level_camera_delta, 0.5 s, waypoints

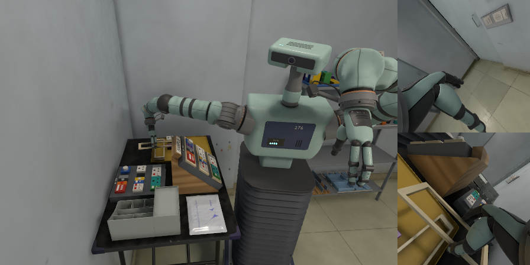R -253 694 1155, 0 100 0, 21 0 -98, 54, tips 13 6 105, 18 72 105, 3 73 105. L 301 281 389, 0 100 0, 12 0 99, 81, tips 13 10 103, 18 -89 104, 3 -90 105. Base. Camera 783, 0 47 88, 100 -1 0

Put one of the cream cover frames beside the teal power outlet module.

R514500404501396500485t501523497i500485499m500491499 L500500500 B500500500
